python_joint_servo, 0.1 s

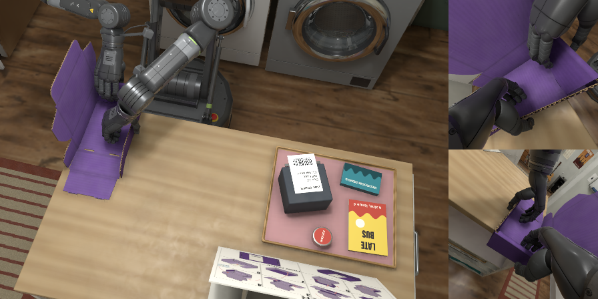R joints 47 28 -78 109 13 -83 77, 429 -53 857, 4 1 -100, 100 1 4, 39, tips 16 28 124, 21 83 126, 4 83 126, -12 84 121, -27 83 109. L joints 64 0 -63 34 75 -69 -58, 560 10 844, -5 22 -97, -11 97 23, 43, tips 15 -18 124, 21 -75 125, 4 -76 125, -12 -75 122, -28 -77 109. Torso joints 369. Base. Camera 1189 370 1988, -48 -5 -87, -19 98 5
right.servo_j([0.814, 0.492, -1.362, 1.909, 0.227, -1.440, 1.347])
right.gripper.move(0.039)
right.move_thumb(0.016, 0.028, 0.124)
right.move_index(0.021, 0.083, 0.126)
right.move_middle(0.004, 0.083, 0.126)
right.move_ring(-0.012, 0.084, 0.121)
right.move_little(-0.027, 0.083, 0.109)
left.servo_j([1.110, 0.003, -1.099, 0.601, 1.301, -1.207, -1.013])
left.gripper.move(0.043)
left.move_thumb(0.015, -0.018, 0.124)
left.move_index(0.021, -0.075, 0.125)
left.move_middle(0.004, -0.076, 0.125)
left.move_ring(-0.012, -0.075, 0.122)
left.move_little(-0.028, -0.077, 0.109)
torso.move(0.369)
base.move(0.000, 0.000, 0.000)

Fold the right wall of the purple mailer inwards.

right.servo_j([0.812, 0.490, -1.358, 1.901, 0.252, -1.441, 1.339])
right.gripper.move(0.035)
right.move_thumb(0.016, 0.030, 0.123)
right.move_index(0.021, 0.081, 0.126)
right.move_middle(0.004, 0.079, 0.125)
right.move_little(-0.028, 0.083, 0.109)
left.servo_j([1.103, -0.007, -1.110, 0.580, 1.290, -1.198, -1.014])
left.gripper.move(0.050)
left.move_thumb(0.016, -0.018, 0.124)
left.move_index(0.021, -0.091, 0.126)
left.move_little(-0.028, -0.078, 0.109)
